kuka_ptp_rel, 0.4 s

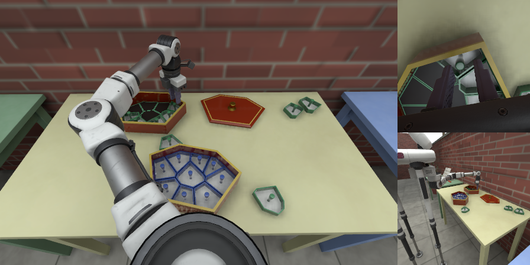R joints -44 92 87 70 89 93 20, 861 102 85, 0 -1 -100, -71 -71 1, 28. Torso joints 616. Base. Head 0 50. Camera 247 0 584, 65 0 -76, 0 -100 0

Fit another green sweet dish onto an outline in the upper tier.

PTP_REL {A1 4.47, A2 0.77, A3 -0.54, A4 7.98, A5 -1.03, A6 0.43, A7 7.77}
